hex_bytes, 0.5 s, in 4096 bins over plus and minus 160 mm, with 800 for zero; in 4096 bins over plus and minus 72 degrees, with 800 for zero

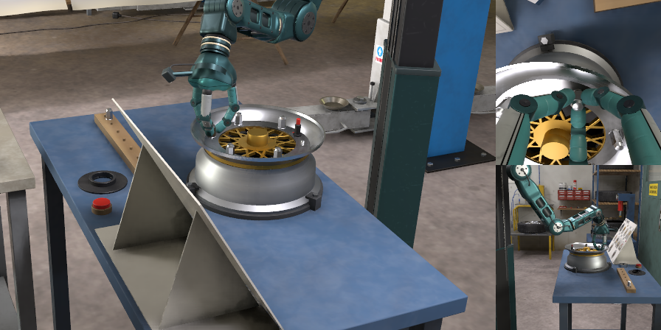R -45 682 1576, 0 100 0, 23 0 97, 10, tips 0 -13 152, 11 6 152, -12 7 152. Base. Camera 813, 2 44 90, 100 -4 0

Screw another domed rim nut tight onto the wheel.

7FB7FA7CA7FE802279E4F8007B881F85A83282B7AE82A828800800800
